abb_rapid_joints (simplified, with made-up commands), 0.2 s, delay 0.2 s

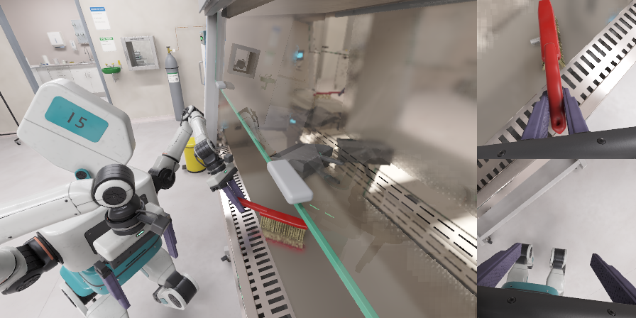R joints 147 18 -114 84 -38 95 -123, 395 -79 148, 0 0 -100, 0 -100 0, 128. L joints 11 125 14 135 -76 61 58, 406 312 58, 55 5 -83, 10 -100 0, 23. Torso joints 92. Camera 756 -226 629, -48 72 -49, 84 53 -5
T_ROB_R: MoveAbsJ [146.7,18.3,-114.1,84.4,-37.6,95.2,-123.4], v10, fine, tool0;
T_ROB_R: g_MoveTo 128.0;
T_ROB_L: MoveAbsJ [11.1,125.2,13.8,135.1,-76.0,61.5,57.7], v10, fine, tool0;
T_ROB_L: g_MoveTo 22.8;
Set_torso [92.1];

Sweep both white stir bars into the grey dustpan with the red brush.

T_ROB_L: MoveAbsJ [29.6,114.2,-6.3,131.8,-81.5,67.1,44.2], v500, fine, tool0;
T_ROB_L: g_MoveTo 0.0;
